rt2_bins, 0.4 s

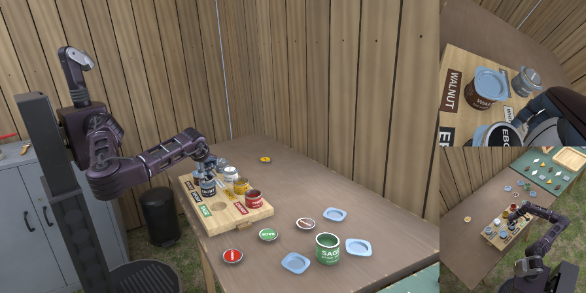R 304 -388 913, 0 0 -100, 78 63 0, 34, tips 13 8 104, 12 71 105, 5 37 59, -8 34 53, -18 34 47. Base. Camera -158 -1182 1374, 52 77 -36, 79 -59 -12

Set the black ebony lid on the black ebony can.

0 129 127 127 128 128 128 195 128 128 128 128 128 128 128 128 128 128 128 128 128 128 128 128 128 128
